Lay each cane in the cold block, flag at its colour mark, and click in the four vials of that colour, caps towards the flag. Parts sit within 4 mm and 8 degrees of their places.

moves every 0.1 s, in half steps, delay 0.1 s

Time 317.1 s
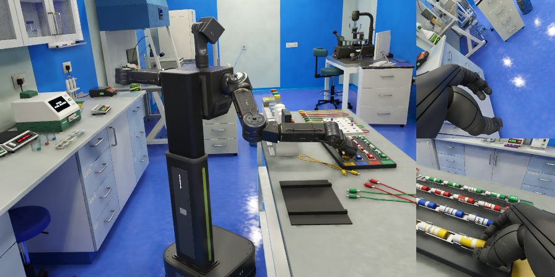C518 R637641601502582557600500497003t513528604i513550605m506537554r491536548l482535544e540600585 L428617817500600500511500401036t513485605i520436605m506436605r492466555l482467550e379562740

Rt500499500i500501500
R500500502t500498500i499502500
R500488504t500498500i500502500
R500478506t500497500i500503500
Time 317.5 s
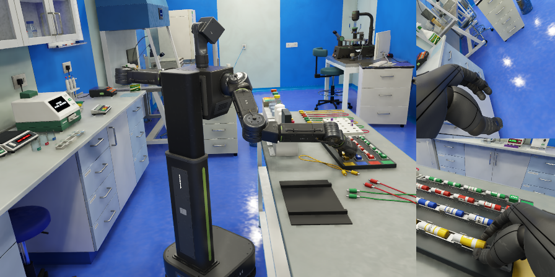C518 R637641601502582557600500497005t513526604i513552605m506537554r491536548l482535544e540601586 L428617817500600500511500401036t513485605i520436605m506436605r492466555l482467550e379562740

R502478506t500497500m500500502r500500501l500500501
Rm500501503r500498503l500500502
Rm500500504r500499503l500498504
R500498502i499501500m500500502l500499503
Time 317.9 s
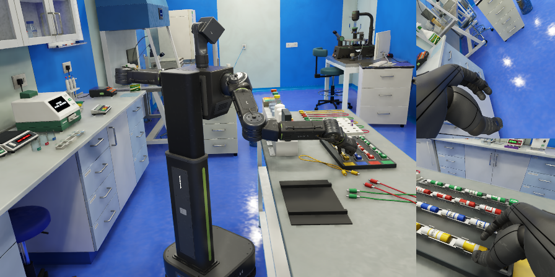C518 R637638602502582557600500497010t513523604i513555605m506537557r491534550l481535545e540599585 L428617817500600500511500401036t513485605i520436605m506436605r492466555l482467550e379562740

Rm499500502r500500502
Rm499500502l501500501
Rt500503500i500497500m500500504r500499504l501499503
R500498506494500500500t500505500i501495500
R500498512488500500500i501495500
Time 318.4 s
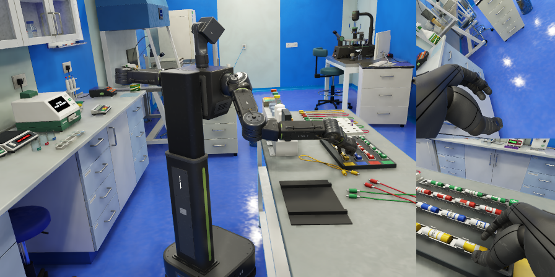C518 R637638602502582557600500497008t513524604i513554605m505537561r491534554l482533549e540599585 L428617817500600500511500401036t513485605i520436605m506436605r492466555l482467550e379562740

R500498516484500500500t500505500i501495500
R500498518482500500500t500504500i500495500
R502500516482500500500t500504500i500495500
R502500516482500500500t500504500i501495500
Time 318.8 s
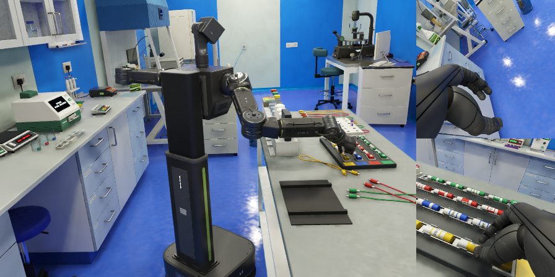C518 R637638604502587550600500497000t513531605i513547606m506537562r491533556l482533550e539596584 L428617817500600500511500401036t513485605i520436605m506436605r492466555l482467550e379562740

R502502514484500502500t500504500i501495500
R500504512488500502500t500505500
R500506508t500502499i500497499
R500510506496500500500t500507497i501492497m500500499r500501499l500500498e502486496
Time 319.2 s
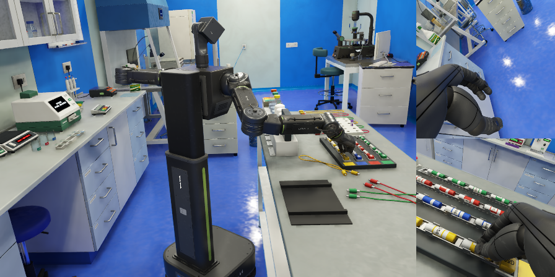C518 R637639605501590544600500497000t513534605i514544606m506537562r491533556l482533550e540593583 L428617817500600500511500401036t513485605i520436605m506436605r492466555l482467550e379562740

R500514502t500506498m500500497r500500497l501500498e504486496
R500520502i501494498l501500498e504484496
R500526500t501508498i502492497m500500497r500500498l501500498
R500532500t501509497m500500497r500500498l500500498
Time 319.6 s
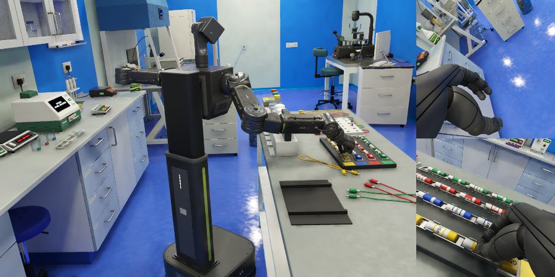C518 R637640606502590543600499497000t513534605i514543606m506537559r491534553l482533548e540591582 L427617818500600500511500401036t513485605i520436605m506436605r492466555l482467550e379562740

Rt500510497i501489496r500500498l500500498
R502530502t500511496i501488495m500500497r500500498l500500498
Ri501487495r500500498
Rm500500498r500500498l501501498
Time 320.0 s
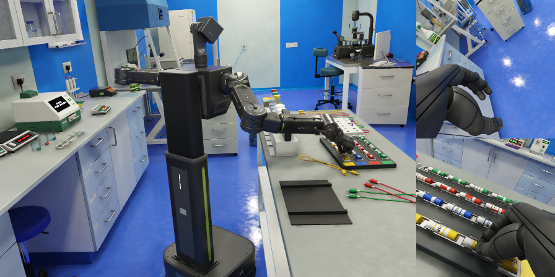C518 R637640606503590543600498497000t514535605i515544606m506537555r492533550l482533545e541591582 L427618818500600500511500401036t513485605i520436605m506436605r492466555l482467550e379562740

Rm500500498r500501498
hold
R502524500i502488495l500500499
R502496500t500502499i501497499m500500501r500500501l500500501
R502462500498500504500t499486501i499514501m500500505r500499502l501499502
R502422500494500502500t498475500i497525500m500499507r500500505l500499505
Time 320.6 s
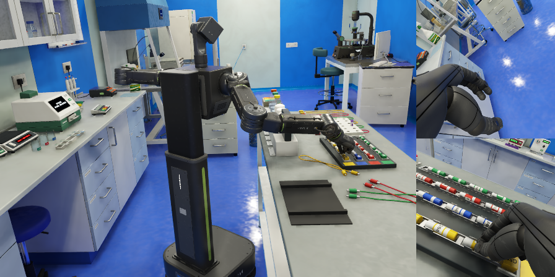C518 R637640606502590543600499497000t514535604i515544606m506537554r492534549l482534544e541591582 L427617818500600500511500401036t513485605i520436605m506436605r492466555l482467550e379562740

R500384496492500500500t499475500i498527499m500499506l500500503
R498368484488500500500i499516498m499500504r500500503l500500503e494440488
R496368470488500500500i500506499r500500502e498448492 Le502492502
R498386460490500500500r500500502
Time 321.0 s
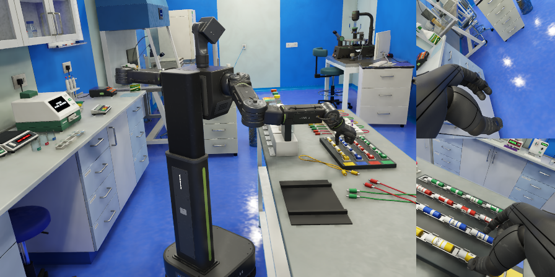C518 R637626605501592539600500497030t513510605i513569605m506536561r492534554l482533548e540583580 L428617817500600500511500401036t513485605i520436605m506436605r492466555l482467550e379562740

R500408454492500500500l500500501
R500440466
R500466480
hold
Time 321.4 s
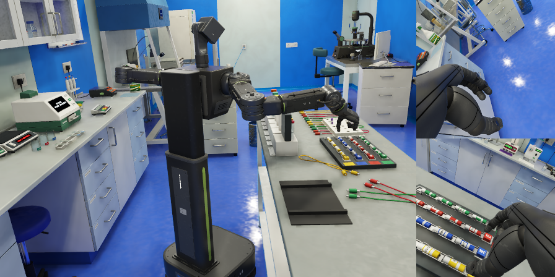C518 R637610598501594534600500497033t513508604i513571605m505537562r492534556l482533550e539577579 L428617817500600500511500401036t513485605i520436605m506436605r492466555l482467550e379561740

hold
hold
hold
hold
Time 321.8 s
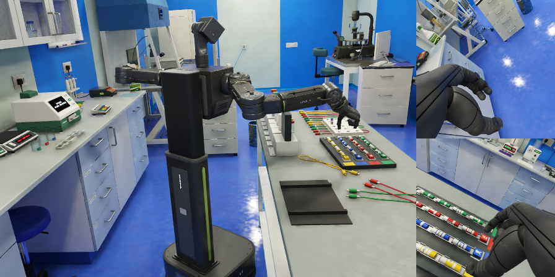C518 R637609597501594534600500497033t513508604i513571605m505537562r492534556l482533550e540576579 L428617817500600500511500401036t513485605i520436605m506436605r492466555l482467550e379561740

hold
hold
hold
hold
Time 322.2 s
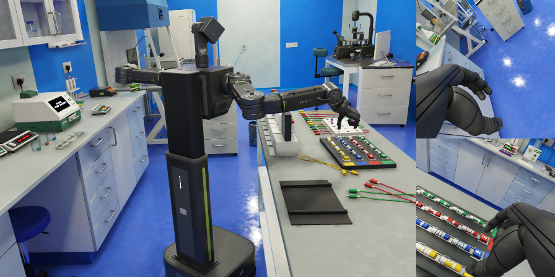C518 R637609597501594534600500497033t513508604i513571605m505537562r492534556l482533550e540577579 L428617817500600500511500401036t513485605i520436605m506436605r492466555l482467550e379561740

hold
hold
hold
hold
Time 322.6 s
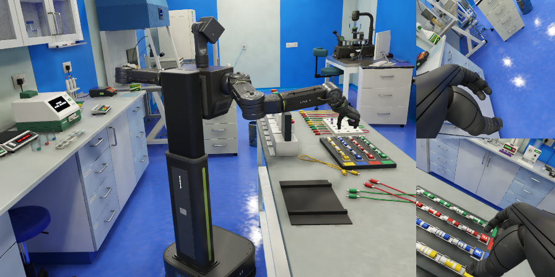C518 R637609597501594534600500497033t513508604i513571605m505537562r492534556l482533550e539577579 L428617817500600500511500401036t513485605i520436605m506436605r492466555l482467550e379561740

done
